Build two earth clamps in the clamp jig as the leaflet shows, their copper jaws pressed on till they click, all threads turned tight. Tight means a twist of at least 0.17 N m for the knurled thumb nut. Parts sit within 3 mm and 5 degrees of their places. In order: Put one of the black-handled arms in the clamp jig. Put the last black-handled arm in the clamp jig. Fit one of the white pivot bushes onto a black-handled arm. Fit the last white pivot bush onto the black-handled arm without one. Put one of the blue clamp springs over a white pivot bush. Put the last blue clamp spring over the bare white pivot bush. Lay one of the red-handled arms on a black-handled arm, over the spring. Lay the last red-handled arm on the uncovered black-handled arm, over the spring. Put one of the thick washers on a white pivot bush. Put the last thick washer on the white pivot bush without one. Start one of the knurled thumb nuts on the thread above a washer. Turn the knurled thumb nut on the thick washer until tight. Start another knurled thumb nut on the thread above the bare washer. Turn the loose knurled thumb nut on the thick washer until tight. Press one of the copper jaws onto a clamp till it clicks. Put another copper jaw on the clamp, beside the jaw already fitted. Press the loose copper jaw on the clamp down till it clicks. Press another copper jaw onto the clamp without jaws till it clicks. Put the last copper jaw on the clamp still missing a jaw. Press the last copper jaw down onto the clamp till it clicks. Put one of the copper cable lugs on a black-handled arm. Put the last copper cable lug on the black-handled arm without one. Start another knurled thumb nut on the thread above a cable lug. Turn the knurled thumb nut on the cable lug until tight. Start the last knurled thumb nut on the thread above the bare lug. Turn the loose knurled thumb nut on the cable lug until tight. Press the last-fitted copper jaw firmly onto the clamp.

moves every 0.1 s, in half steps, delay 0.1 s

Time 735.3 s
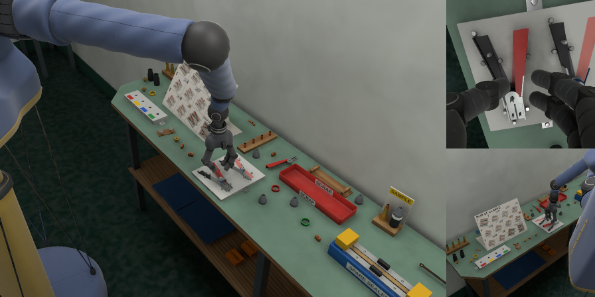C538 R503768564504600503589495546024t500476677i515522678m485522678e488606483

R545454519498468500500
R569470526496454500500e511508526
R591486535496442500500e517518543
R605494543498432500500
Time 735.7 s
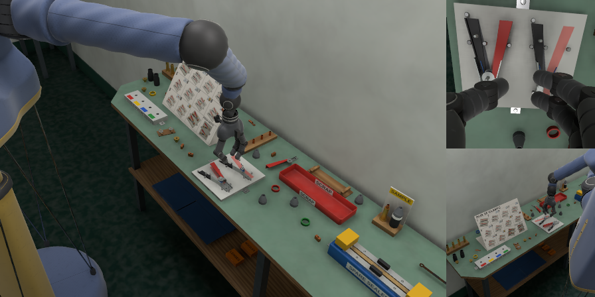C538 R518761569503600502569496572030t500473677i515525678m485525678e489606486

R611496542496426500500
R613496542496426500500
R611500542498426500500
R611502542498426498500
